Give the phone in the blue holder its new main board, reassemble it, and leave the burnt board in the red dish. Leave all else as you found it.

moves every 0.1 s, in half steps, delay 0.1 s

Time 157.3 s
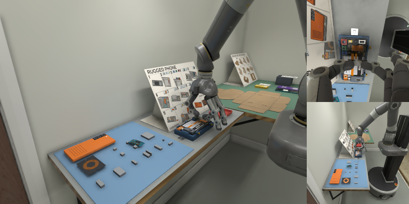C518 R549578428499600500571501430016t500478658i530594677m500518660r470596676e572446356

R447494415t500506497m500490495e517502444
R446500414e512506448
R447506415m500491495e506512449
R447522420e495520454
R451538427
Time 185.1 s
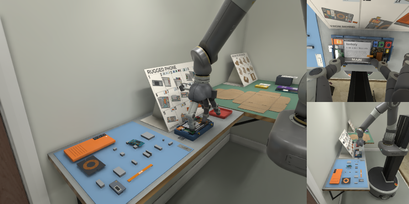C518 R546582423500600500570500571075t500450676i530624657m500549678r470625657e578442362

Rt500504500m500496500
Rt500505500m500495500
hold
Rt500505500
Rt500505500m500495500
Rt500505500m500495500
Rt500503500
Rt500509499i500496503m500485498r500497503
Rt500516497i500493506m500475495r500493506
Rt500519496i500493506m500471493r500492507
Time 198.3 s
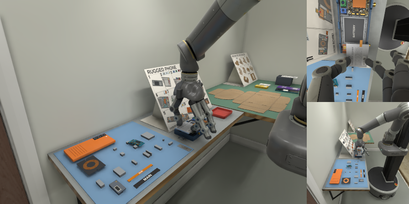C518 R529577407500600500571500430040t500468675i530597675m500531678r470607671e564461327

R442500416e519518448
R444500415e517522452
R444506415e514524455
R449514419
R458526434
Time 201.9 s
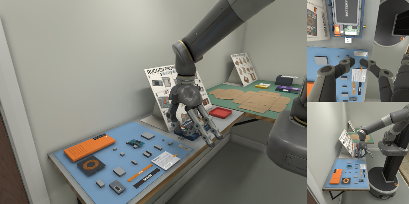C518 R528577400500600499572500430006t500482674i530622659m500511674r470623658e567460323

R567500583t500497502i500502498m500508503r500501499e486476561
R565500584i500504496m500505502r500503497
R566500586i500503497
R567500583t500498501i500505496
R563502578
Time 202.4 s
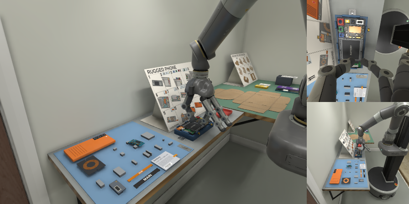C518 R545577421500600499572500430015t500480675i530621661m500518678r470622659e564455338

R553504568
R541508554
R526512533
R512514516
hold
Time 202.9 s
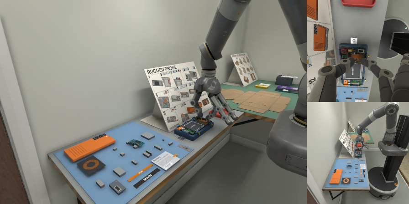C518 R556579436500600499572500430015t500479676i530623658m500518678r470622659e561454354

R500502500
hold
hold
R500506500e502498503
R500510500e499500506
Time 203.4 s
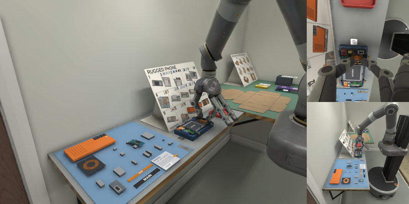C518 R556580436500600500572500430016t500479676i530623658m500518678r470622659e560454355

R501510502e496502505
R500508500e495502503
R500508500e495502503
R500506500
hold
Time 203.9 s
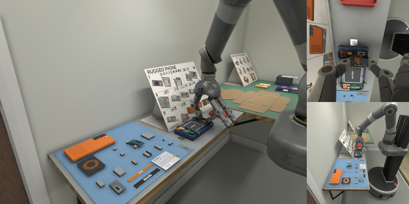C518 R556582436500600500572500430015t500480676i530623658m500518678r470622659e559455356

Rm500501500
hold
hold
Rt500504500i500501499m500496500r500502498
Rm500501500
hold
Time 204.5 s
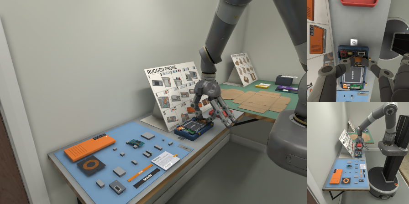C518 R556582436500600500572500430014t500481676i530623659m500518678r470622659e559455356

Rt500499500i500502498m500499500
Rt500502499i500501499m500493498r500502498
Rt500503499i500498501m500491498r500499500
Ri500497503r500498502
Ri500497502r500498502
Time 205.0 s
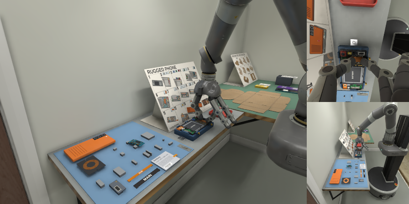C518 R556582436500600500572500430013t500481676i530619662m500517678r470618662e559455356

Ri500499501r500499500
Ri500499501r500499500
Ri500496503r500499501
R500500500i500498501r500494504
R500494500
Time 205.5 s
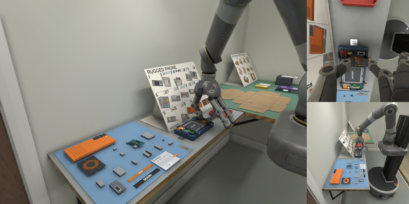C518 R556582436500600500572500430012t500481676i530615665m500517678r470617664e559455356

R500486500i500498501r500498501
R500484500t500505498i500495503m500494497r500497502
R497484495i500493505m500492497r500496503
R488484489t500506497i500492505m500491496r500493504
R477486474t500507497i500492505m500490496r500494503
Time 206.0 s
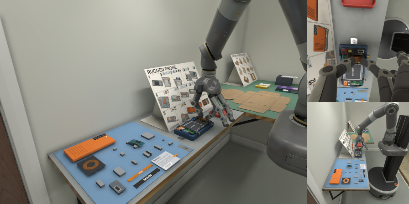C518 R556578435500600500571500430011t500481676i530610668m500515677r470609669e561454354

R463490457t500508497i500493504m500489496r500495503
R448496440i500493504r500493504
R439498430i500494503r500492504
R435500423i500494503m500489495r500495503e512514433
R434500421r500496502e514514437
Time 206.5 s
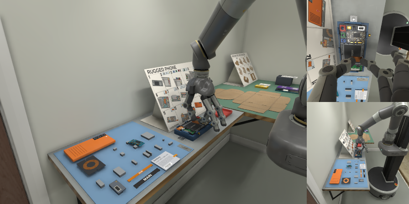C518 R543577420500600500571500430011t500482675i530599674m500516678r470598675e563455340

R434500421i500496501r500497501e513518438
R432500422e511520443
R435504423e509522450
R436510425e503526453
R442522435e497528462
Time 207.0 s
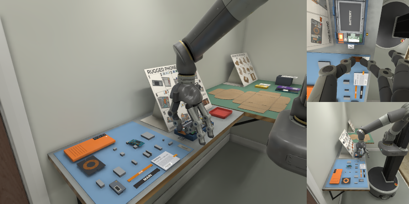C518 R525577399500600500571500430011t500482676i530594676m500516677r470594676e566461323

R457536451
R475538471
R490532488
R496524498
R500518500
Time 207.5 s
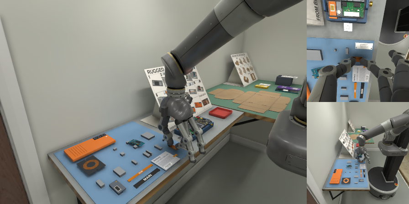C518 R516586389500600500571500430011t500482676i530594676m500516677r470594676e562469316

R500510500
hold
R501500502
hold
hold
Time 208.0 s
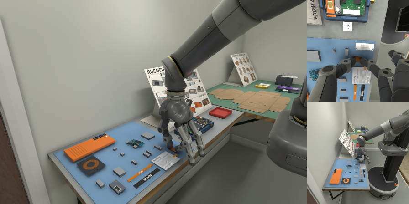C518 R516588389500600500572500430011t500482676i530594676m500516677r470594676e562470316

Rt500507497i500503499m500490496r500503499
Rt500503499i500512494m500496498r500514493
Rt500498500i500522488m500502500r500526484
Rt500497500i500521487m500504500r500522486
Rt500496501i500516489m500504501r500516489
Ri500511491r500509493
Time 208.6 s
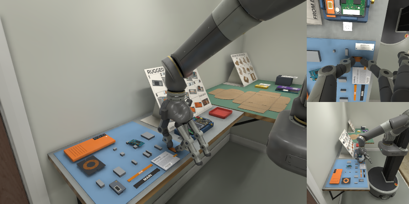C518 R516588389500600500571500430014t500480675i530616664m500518677r470618663e562470316

Rt500499500
hold
hold
R500492500
R501482502
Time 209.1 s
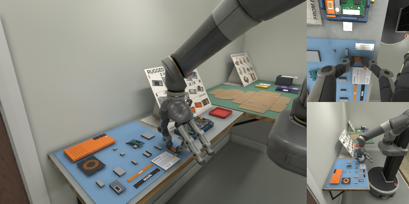C518 R516588389500600500571500430017t500479676i530624657m500520678r470625657e562470316

R507468507
R514460515
R531462535
R547468556
R557480568
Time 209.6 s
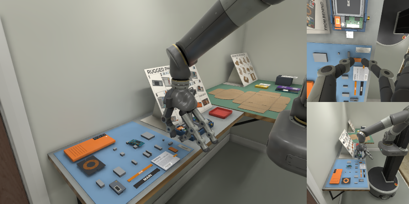C518 R521579394500600500572500430017t500479676i530624657m500520678r470625657e566465318

R563492574
R564498575e492476555
R564498575e490476559
R564498575e488480560
R564500575e489484561
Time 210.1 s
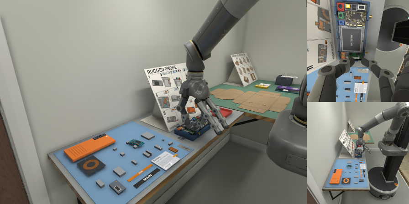C518 R540577417500600499572500430017t500479676i530624657m500520678r470625657e564456337

R561502575e490488563
R558504570e489490561
R551506558e488494552
R538510545e491498541
R522514527
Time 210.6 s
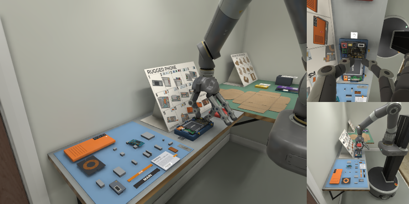C518 R554578433500600499572500430017t500479676i530624657m500520678r470625657e562453351

R509516511
hold
R500502500
hold
hold
R500504500
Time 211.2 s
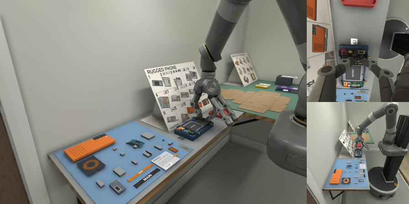C518 R556580436500600500572500430017t500479676i530624657m500520678r470625657e560454355

R500508500
R500510500
R500510500
R500508500
R500506500
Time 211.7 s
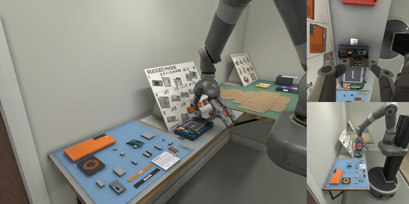C518 R556582436500600500571500430017t500479676i530624657m500519678r470625657e559455356

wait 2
Rm500502501
Rt500504500
Rm500501500
Rt500504500
Rt500504500
R502504499t500501500m500499500
Rt500503499i500497503m500494499r500498502
Rt500504498i500493506m500492498r500493506
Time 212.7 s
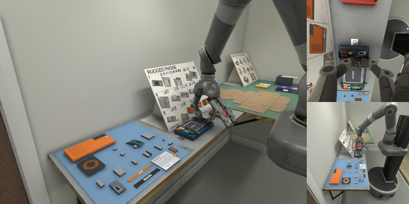C518 R556583436500600500571500430013t500482676i530624657m500519677r470625657e559455356

Rr500492507
Ri500492506r500492507
Ri500492506r500492506
Ri500492506r500492506
Ri500492505r500493505
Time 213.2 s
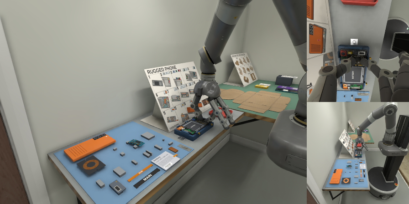C518 R556583436500600500571500430013t500481676i530613666m500518678r470614666e559455356

Ri500492505r500494504
R500500500i500492505r500497502
R500494500i500492505r500498501
R500488500i500492504r500498501
R500484500
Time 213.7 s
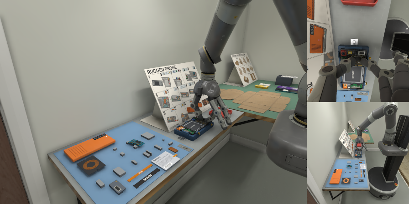C518 R556582436500600500572500430013t500481676i530602673m500518678r470607671e559455356

R505482504r500497502
R513482513i500497501r500496502
R527484528
R545488545
R559494560r500498501
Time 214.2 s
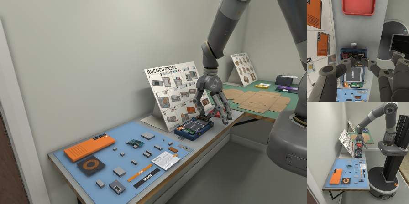C518 R560577440500600500572500430013t500481676i530595676m500518678r470602674e561453357

R570498569r500497501
R573498575
R573498575r500497501
R574502572r500496501
R571506568
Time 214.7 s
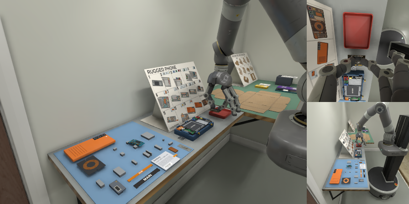C518 R579577460500600499572500430013t500481676i530595676m500518678r470598675e562452378

R559512560
R542520544
R526522526
R511518510
R503512501
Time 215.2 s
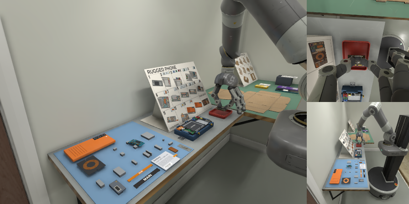C518 R592581472500600499571500430013t500481676i530595676m500518678r470595676e563457395

hold
R500500500
hold
hold
R499512503
R499522506
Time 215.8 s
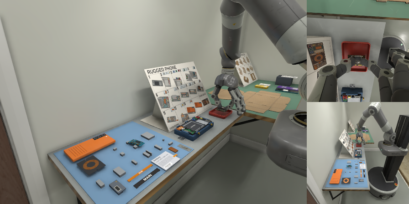C518 R592582472500600500572500430013t500481676i530595676m500518678r470595676e563457396

R499520506
R499514503
R501510502
R501508502
R500506500
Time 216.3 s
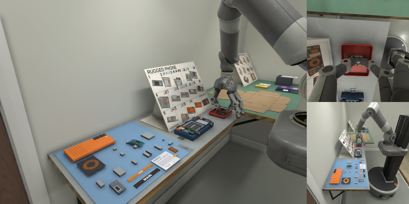C518 R592587473500600500572500430013t500481676i530595676m500518678r470595676e561460400

hold
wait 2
Rt500504498i500502499r500503499
Rt500501499i500514493m500497499r500514493
Rt500497500i500517491m500501500r500519490
Rt500496500i500521487m500503500r500522486
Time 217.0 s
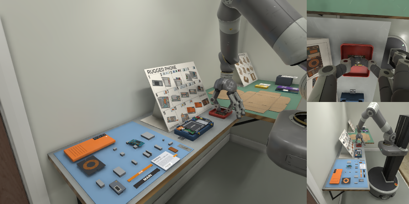C518 R592588473500600500572500430014t500481675i530606671m500518678r470606670e561460400

Ri500516489r500518487
Ri500513490r500512490
hold
Ri500504496
Rr500501499
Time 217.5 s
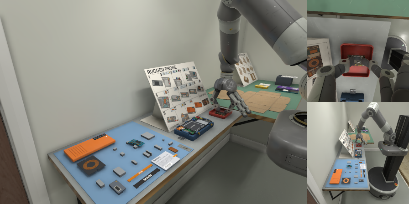C518 R592588473500600500572500430020t500477676i530624658m500521678r470624657e561460400

hold
hold
R500490500i500503497
R499480498i500504496
R492466491500498500500t500503499i500503497m500494498r500498502
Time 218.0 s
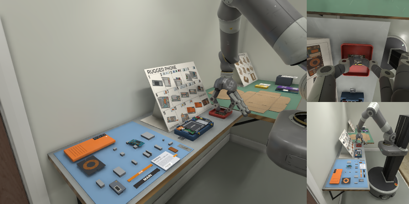C518 R592586473500600500572500430020t500477675i530620661m500521678r470624657e561460399

R479458482498496501500t500499500i500505496m500499500r500501500
R459460465499496503500t500504499i500503497m500493498r500498502
R440470446498494504500t500509498i500499500m500488496r500493506
R428482434498494504500t500511496i500494505m500485494
R424494432497494502500t500498501i500503497m500506502r500502498e508480434
